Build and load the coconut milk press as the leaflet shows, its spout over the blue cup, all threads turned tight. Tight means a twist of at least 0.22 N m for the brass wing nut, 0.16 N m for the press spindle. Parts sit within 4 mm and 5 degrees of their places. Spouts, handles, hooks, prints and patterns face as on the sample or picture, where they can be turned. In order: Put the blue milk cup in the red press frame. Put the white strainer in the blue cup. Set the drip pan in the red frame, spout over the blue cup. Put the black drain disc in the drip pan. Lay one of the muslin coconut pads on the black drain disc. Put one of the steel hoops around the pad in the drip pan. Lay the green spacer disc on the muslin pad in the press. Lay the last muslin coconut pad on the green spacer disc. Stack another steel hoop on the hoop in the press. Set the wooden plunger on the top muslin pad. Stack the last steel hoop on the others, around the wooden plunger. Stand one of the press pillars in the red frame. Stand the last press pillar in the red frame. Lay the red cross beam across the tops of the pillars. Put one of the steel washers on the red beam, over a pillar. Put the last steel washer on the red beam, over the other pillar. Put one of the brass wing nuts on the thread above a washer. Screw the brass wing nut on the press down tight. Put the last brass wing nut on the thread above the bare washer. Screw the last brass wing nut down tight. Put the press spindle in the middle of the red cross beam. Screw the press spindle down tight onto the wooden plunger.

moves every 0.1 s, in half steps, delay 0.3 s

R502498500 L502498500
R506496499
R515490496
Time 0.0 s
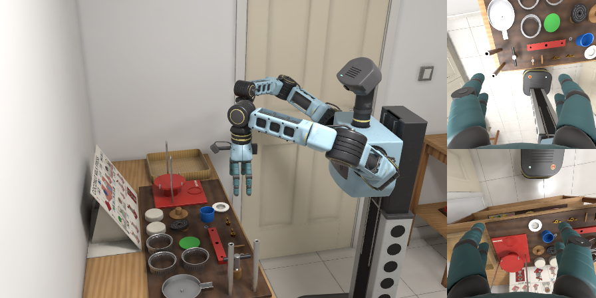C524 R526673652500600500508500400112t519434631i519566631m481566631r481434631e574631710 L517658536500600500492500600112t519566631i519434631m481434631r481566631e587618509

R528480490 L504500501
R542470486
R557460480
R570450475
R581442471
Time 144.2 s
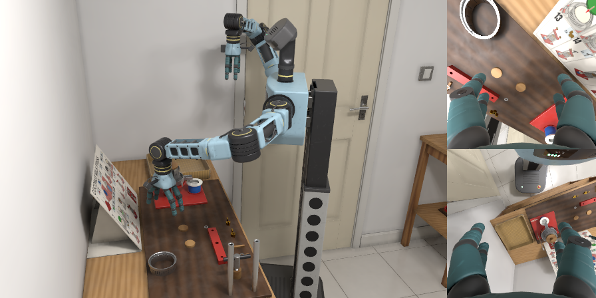C524 R515615706500600500486500401112t519434631i519566631m481566631r481434631e550583771 L452708572500600501421500561112t519565631i519436631m481435631r481564631e522634548

L508570382498504502500e489514507
L506560398
L505546422
L503528450
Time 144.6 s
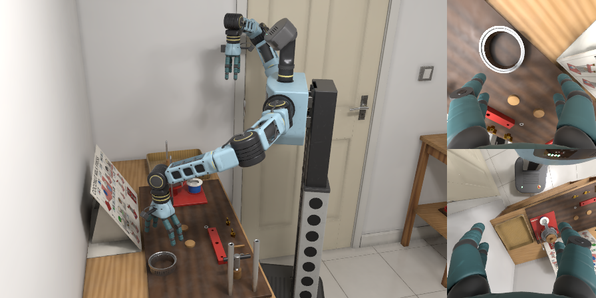C524 R515615706500600500486500401112t519434631i519566631m481566631r481434631e550583771 L453722548501600501422500563112t519565631i519436631m481435631r481564631e523636548

L501512478500502502500
hold
hold
hold
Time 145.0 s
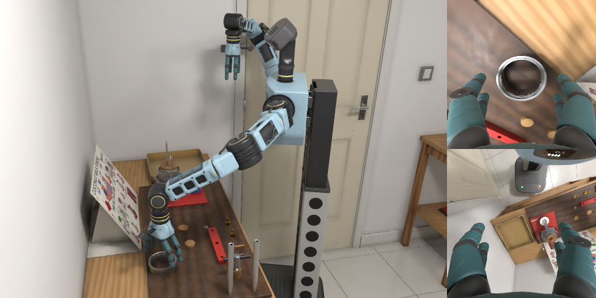C524 R515615706500600500486500401112t519434631i519566631m481566631r481434631e550583771 L454729537500600500423500564112t519565631i519436631m481435631r481564631e521639549

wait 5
L501496504
L501496506
hold
hold
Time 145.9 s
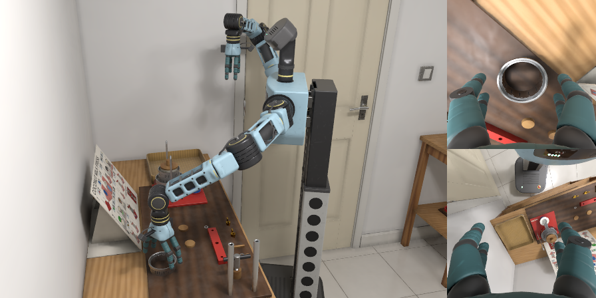C524 R515615706500600500486500401112t519434631i519566631m481566631r481434631e550583771 L453729537500600500423500564112t519565631i519436631m481435631r481564631e521639549

hold
L502508502t500494500i500505500m500504500r500495500
L502518502
L502524502i500505500m500504500
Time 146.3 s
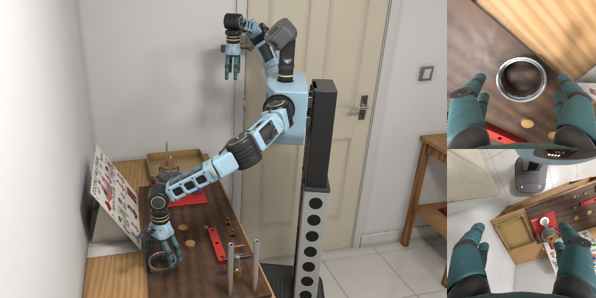C524 R515615706500600500486500401112t519434631i519566631m481566631r481434631e550583771 L453729538500600500423500564112t519565631i519436631m481435631r481564631e521639549

L502526502t500495500i500504500m500504500r500496500
L502520502t500495500i500504500m500504500r500496500
L504514503t500495500i500504500r500496500
L504506503t500495500i500504500m500503499r500496500
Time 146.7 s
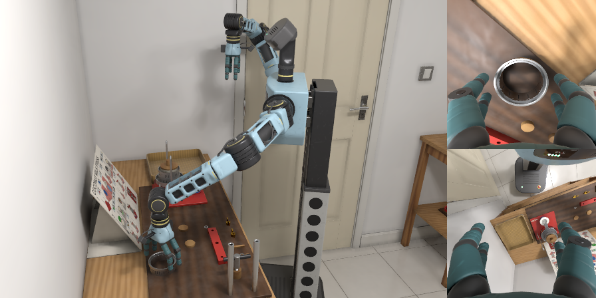C524 R515615706500600500486500401112t519434631i519566631m481566631r481434631e550583771 L453733538500600500423500564100t519558631i519442631m481440632r481559631e519641551

Lt500495500i500504500m500503499r500496500
Lt500495500i500504500m500504500r500496500
Lt500495500i500504500m500505500r500496500
Lt500499500i500504500m500505500r500496500
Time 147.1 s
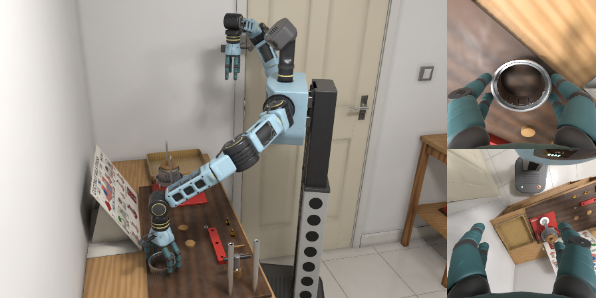C524 R515615706500600500486500401112t519434631i519566631m481566631r481434631e550583771 L453735538500600500423500564087t519550631i519447631m481445631r481553631e519642551

L502498500i500499500m500505500r500496500
Lm500505500r500496500
Lm500501500r500501500
Lt500494501i500508501m500506501r500494501
Lt500490501i500515501m500513501r500487501
Lt500486500i500520500m500520500r500481500
Lm500519500
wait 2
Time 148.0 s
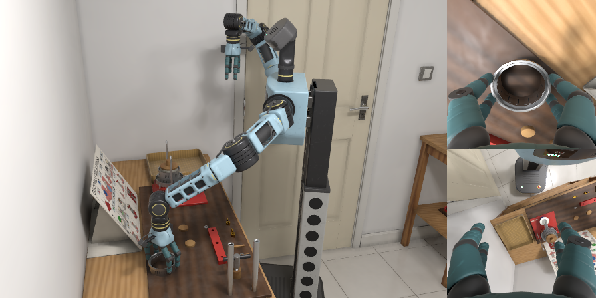C524 R515615706500600500486500401112t519434631i519566631m481566631r481434631e550583771 L453735538500600500423500564081t519548631i519450631m481451631r481547632e519642551

Lm500519500
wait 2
L501476508
L502452516
L500424542500498500500
L498410570
L495406598500496500500
L494408618
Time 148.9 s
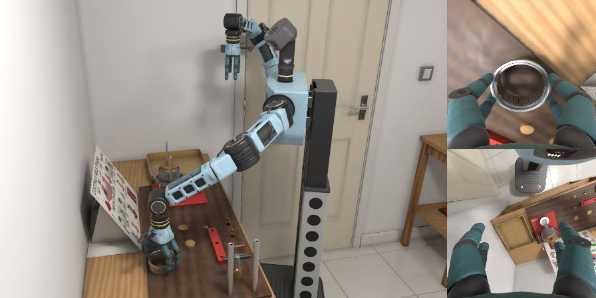C524 R515615706500600500486500401112t519434631i519566631m481566631r481434631e550583771 L453730539500600500423500564081t519548631i519450631m481451631r481547632e521639549

L492412628500496498500
L492412630500496498500
L492414630500496498500e472480512
L494412632e463478519
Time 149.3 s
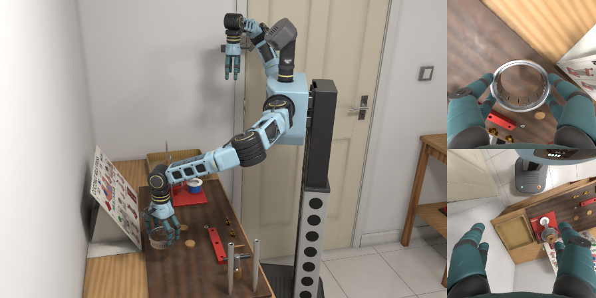C524 R515615706500600500486500401112t519434631i519566631m481566631r481434631e550583771 L452714557499600500422500562081t519548631i519450631m481451631r481547632e524634547

L494412632502496500500e454478526
L494412632e447476535
L494414632500496498500
L494414632500496498500
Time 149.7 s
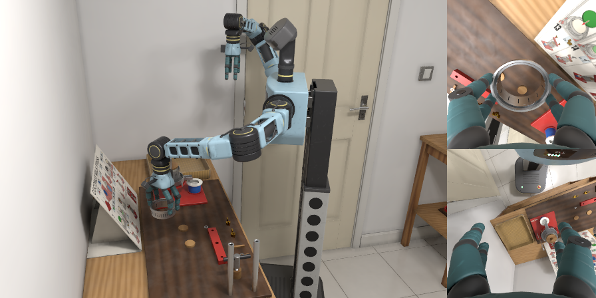C524 R515615706500600500486500401112t519434631i519566631m481566631r481434631e550583771 L451699580500600499420500560081t519548631i519450631m481451631r481547632e519631550

L494414632
L494414632502496500500
L494422634
L493432638500496500500
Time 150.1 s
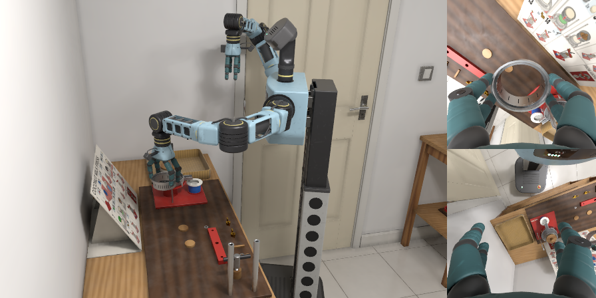C524 R515615706500600500486500401112t519434631i519566631m481566631r481434631e550583771 L449683604500600499419500558081t519548631i519450631m481451631r481547632e508626558

L492448644500496500500e436470600
L492462646500496500500e443470609
L495480639502496500500
L495502622502496500500
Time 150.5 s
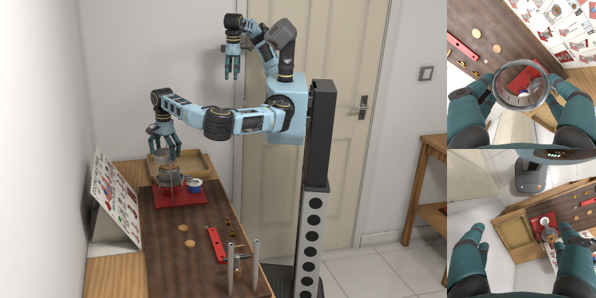C524 R515615706500600500486500401112t519434631i519566631m481566631r481434631e550583771 L448670628500600499417501556081t519548631i519450631m481451631r481547632e496621574

L497536596
L496572570502498502500
L498604542
L499618520
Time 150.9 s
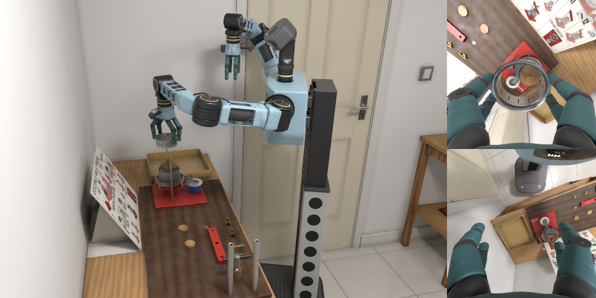C524 R515615707500600500486500401112t519434631i519566631m481566631r481434631e550583771 L447668653501600499416501554081t519548631i519450631m481451631r481547632e489619592

L501606506
L502582500
L502546498
L505520497
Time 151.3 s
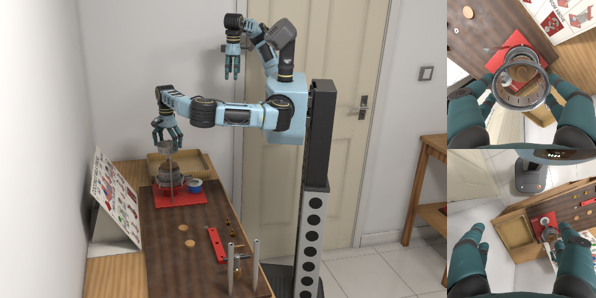C524 R515615707500600500486500401112t519434631i519566631m481566631r481434631e550583771 L446685661501600499415501553081t519548631i519450631m481451631r481547632e487627597

hold
hold
hold
hold
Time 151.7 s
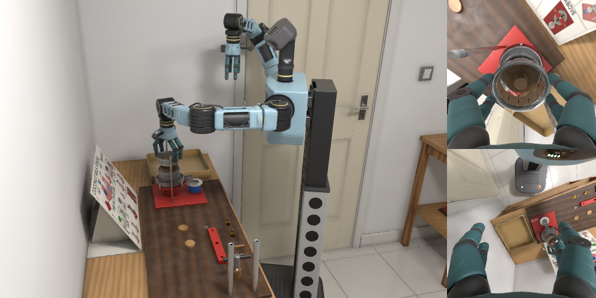C524 R515615707500600500486500401112t519434631i519566631m481566631r481434631e550583771 L446694661500600500415500553081t519548631i519450631m481451631r481547632e487630597

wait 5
L503498496
hold
hold
Lt499488500i501518500m501519500r501484499
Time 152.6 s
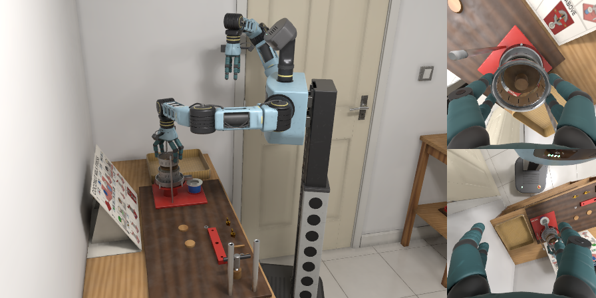C524 R515615707500600500486500401112t519434631i519566631m481566631r481434631e550583771 L446694660500600500415500553081t519548631i519450631m481451631r481547632e487630596

Li501518500m501519500r501484499
Li501518500m501519500r501484500
Li501518500m501518500r501484500
L502502500i501518500m501518500r501484500
L500506500i501518500m501519500r501484500
L500508500i501518500m501519500r501484500
